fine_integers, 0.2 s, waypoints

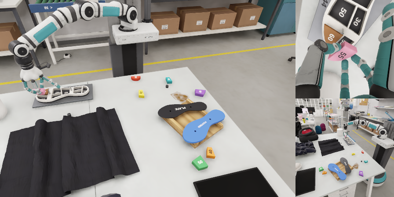R 473 -613 101, 0 0 -100, 92 -40 0, 32, tips 0 -26 147, 104 -34 137, 14 19 147, -13 18 146, -104 -34 136. Base. Camera 1434 -246 765, -72 22 -66, 27 96 2
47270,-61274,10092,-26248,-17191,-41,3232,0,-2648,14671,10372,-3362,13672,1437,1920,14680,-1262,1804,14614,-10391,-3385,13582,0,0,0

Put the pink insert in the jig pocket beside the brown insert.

47281,-61344,8012,-26262,-17195,-40,1737,0,-2332,14524,10352,-3350,13632,1296,1619,14550,-1204,1664,14560,-10397,-3387,13575,-2,0,0
